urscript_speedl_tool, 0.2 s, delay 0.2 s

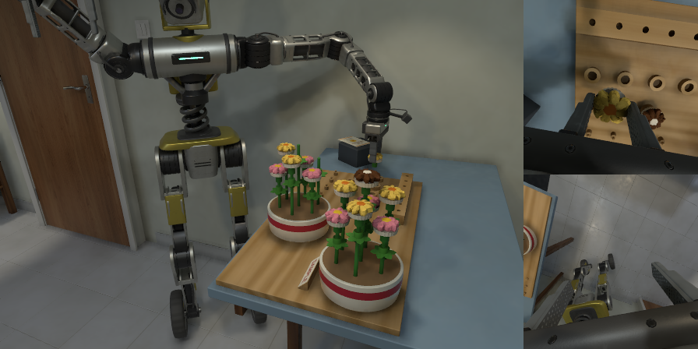R -433 20 886, 0 100 0, -98 0 -19, 110. L 353 452 1156, 0 100 0, -51 1 -86, 45. Base. Camera 572, -2 40 92, 100 4 0

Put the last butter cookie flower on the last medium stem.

speedl(in_tool([0.000, 0.000, 0.000, 0.00, 0.00, 0.00]), a=5) # right
rq_move(0) # right
speedl(in_tool([-0.040, 0.191, -0.120, 0.00, 0.00, 0.00]), a=5) # left
rq_move(160) # left
set_base([0.000, 0.000, 0.00])
